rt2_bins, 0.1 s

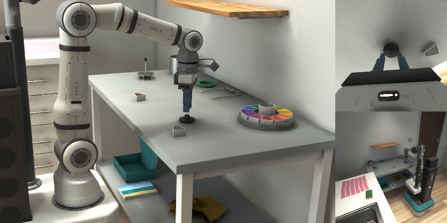R 444 16 54, 0 0 -100, -57 -82 0, 36. Base. Camera -192 -1280 498, 38 87 -31, 92 -40 1

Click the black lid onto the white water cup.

0 128 128 128 128 128 128 172 128 128 128
